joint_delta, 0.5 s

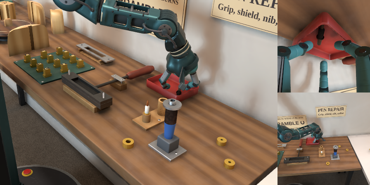R joints -10 26 56 11 -48 -146, 549 177 45, -10 52 -85, -93 25 27, 53, tips 0 -35 153, 30 17 153, -30 18 153. Torso joints 771. Base. Camera 622 -767 507, -18 86 -48, 97 23 5

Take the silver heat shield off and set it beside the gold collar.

R499482620475398531501t500500500i500501500m500500500 B500500500
